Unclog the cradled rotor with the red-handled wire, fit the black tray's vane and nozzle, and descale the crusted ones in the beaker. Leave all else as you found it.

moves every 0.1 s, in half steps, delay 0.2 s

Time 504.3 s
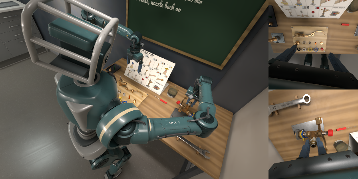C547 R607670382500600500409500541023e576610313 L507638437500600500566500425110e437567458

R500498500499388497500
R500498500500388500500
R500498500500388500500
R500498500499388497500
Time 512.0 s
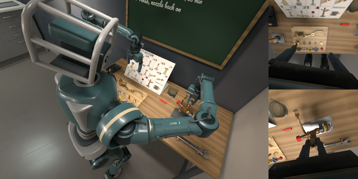C547 R606664382500600500578500437023e576608313 L507638437500600500566500425110e437567458

R390504491500498500500e501494462
R376522489e501504471
R373536490499498502500e501512480
R382562490e501522494
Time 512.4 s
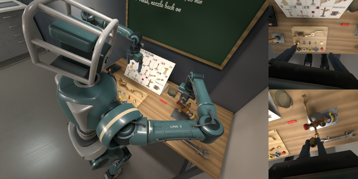C547 R587662380501600501578500438023e576606306 L507638437500600500566500425110e437568457

R399586491e502532505
R424606495499498502500
R447616498
R468610497502498501500
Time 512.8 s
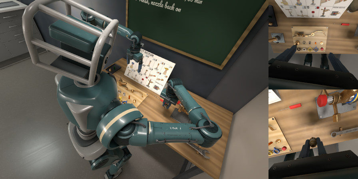C547 R562680378500600499579499439023e576613306 L507638437500600500566500425110e437568457

R483594498
R494576499
R497560501
R499546502
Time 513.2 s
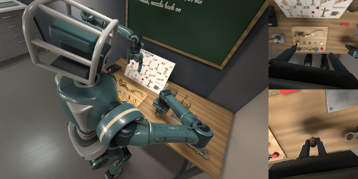C547 R557699378500600500580500439023e576621308 L507638437500600500566500425110e437568457

R500536500
R500528500
R500520500
R500510500
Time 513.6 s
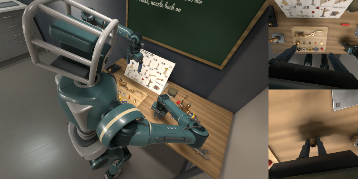C547 R557709378500600500580500439023e575627310 L507638437500600500566500425110e437568457

hold
hold
R500502500500500500513
hold
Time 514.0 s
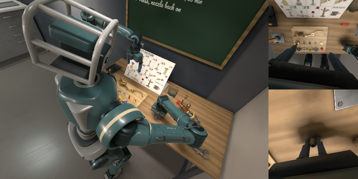C547 R557711378500600500580500440023e574628310 L507638437500600500566500425110e437568457

hold
hold
R500488500
R500470500
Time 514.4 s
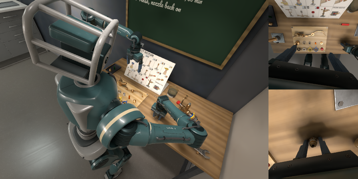C547 R557711378500600500580500440036e574628310 L507638437500600500566500425110e437568457

R500454500500500500490
R500442500
R504422500500506500500
R512400499500514500500e507448486
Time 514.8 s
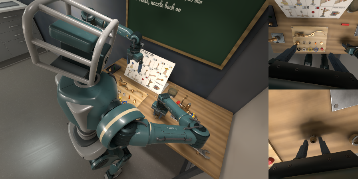C547 R557702378500600500580500440028e575624309 L507638437500600500566500425110e437568457

R522386500500520500500e506440483
R537384503499524502500
R555392506499526502500
R578408506498528499500
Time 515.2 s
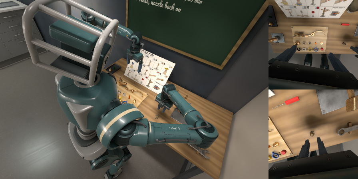C547 R562679378500600501571500429026e576613305 L507638437500600500566500425110e437568457

R597430508498528499500
R612454509500526500500
R618474510500526500500
R620486511500524500500
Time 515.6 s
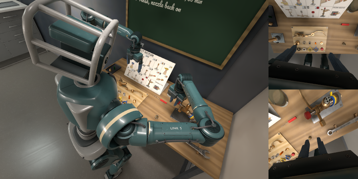C547 R579663380500600500556500417026e576607304 L507638437500600500566500425110e437568457

R605498510501518498500
R580514507501510498500
R547526504
R520532501
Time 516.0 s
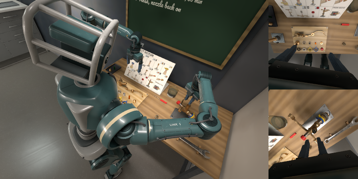C547 R602661381499600500543501410026e576607310 L507638437500600500566500425110e437568457

R504530500
R502524501
R500518500
hold
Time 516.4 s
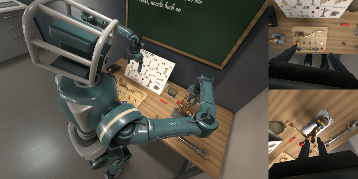C547 R607667382500600500542501409026e576609313 L507638437500600500566500425110e437568457

hold
hold
R500500500500500500474
hold
hold
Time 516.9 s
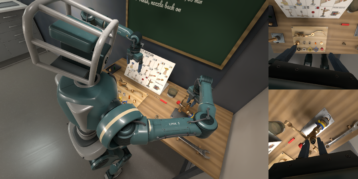C547 R607669382500600500542500409025e576610313 L507638437500600500566500425110e437568457

hold
hold
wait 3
R500480500
R498460499
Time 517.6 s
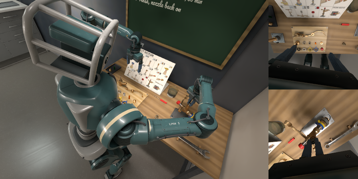C547 R607669382500600500542500409013e576610313 L507638437500600500566500425110e437568457

R488454494500502500500
R471460487498504499500
R440474472500512500500e502482452
R409492458500522500500e500484433
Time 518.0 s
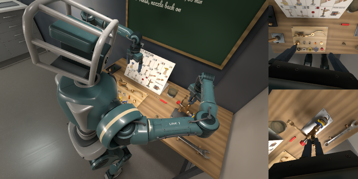C547 R605662381500600500542500409013e576607312 L507638437500600500566500425110e437568457

R391504449499532502500
R386516447499540502500
R391536449501542503500
R400558454501542503500
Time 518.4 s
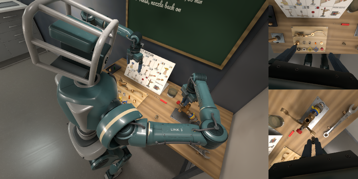C547 R588659373501600500528500404013e576605299 L507638437500600500566500425110e437568457

R418582463501544503500
R436602472499544502500
R456614480499540502500
R472616488502534501500e498546504
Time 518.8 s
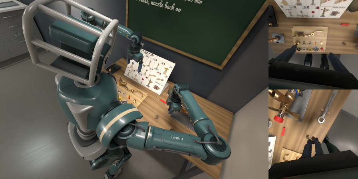C547 R567671364501600500496500400013e575609289 L507638437500600500566500425110e437568457

R485602495502522501500e499536511
R494580499500510500500
R498556499500504500500
R500540500
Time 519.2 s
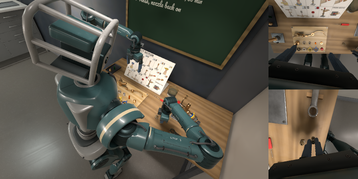C547 R560695361500600500471500404013e575619290 L507638437500600500566500425110e437568457

R500528500
R500520500
R500510500
hold
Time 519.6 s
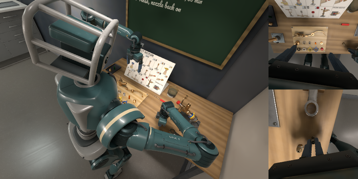C547 R560705360500600500470500405012e574624292 L507638437500600500566500425110e437568457

hold
R500502500500500500514
hold
hold
hold
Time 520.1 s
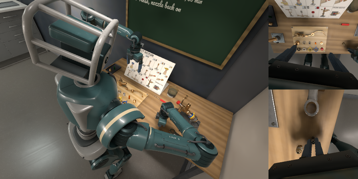C547 R560706360500600500470500405014e574624292 L507638437500600500566500425110e437568457

R500490500500500500506
R502470501
R506452514500502500500
R513438540500508500500
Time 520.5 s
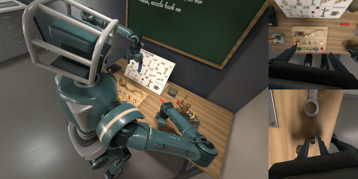C547 R560705360500600500470500405032e574623291 L507638437500600500566500425110e437568457

R520442571500514500500
R528456595500518500500
R533474608500522500500
R533486613500524500500
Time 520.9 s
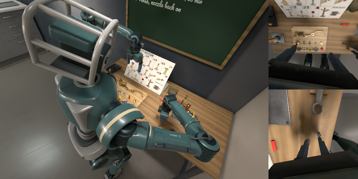C547 R562694369500600500464500407032e576620297 L507638437500600500566500425110e437568457

R532494615500524500500
R533500616500524500500
R533508608501522498500
R530516600501518498500
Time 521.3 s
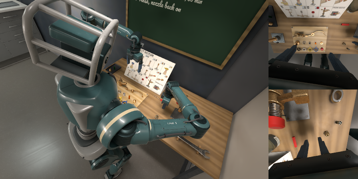C547 R570690393500600500449499414032e574620320 L507638437500600500566500425110e437568457

R525526580501512498500
R517534551503506499500
R510530525
R504514509
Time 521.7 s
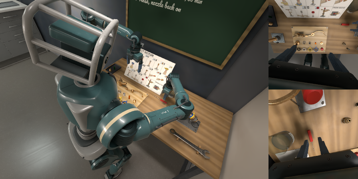C547 R576694416500600499437499422032e564624344 L507638437500600500566500425110e437568457

R501504503
hold
hold
hold
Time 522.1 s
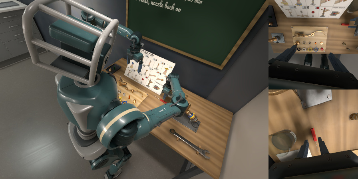C547 R577697418500600500437500422032e563625345 L507638437500600500566500425110e437568457

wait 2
R498520499
R494538499498498499500
R496546500
R500544500500498500500
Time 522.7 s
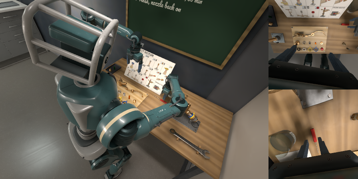C547 R576700418500600500437500422032e563626345 L507638437500600500566500425110e437568457

R498540499
R500530500
R500524500
R500518500
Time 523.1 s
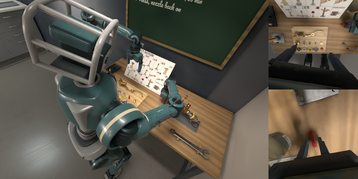C547 R576709417500600500438500421032e560632348 L507638437500600500566500425110e437568457

R500510500
hold
R500500500
R500500500500500500468
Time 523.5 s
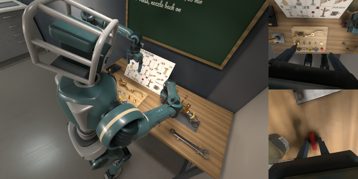C547 R576712417500600500438500421032e559633348 L507638437500600500566500425110e437568457

hold
hold
hold
hold
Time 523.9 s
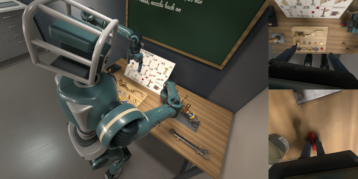C547 R576712417500600500438500421015e559633348 L507638437500600500566500425110e437568457

hold
R500482500
R500460500500502500500
R500436500502510501500
R501422498504524502500
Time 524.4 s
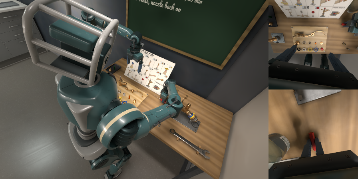C547 R576708418500600500438500422015e560631347 L507638437500600500566500425110e437568457

R504418497509546505500
R505420494512566506500
R508426493513576509500e528464458
R508434493513582513500e524466456
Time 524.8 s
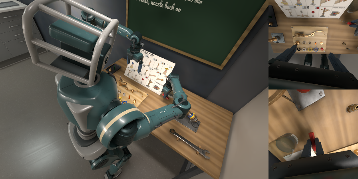C547 R577693417499600505420502440015e565625343 L507638437500600500566500425110e437568457

R509440491514584516500
R511440488515584519500
R514440485513584522500
R515442483512584524500
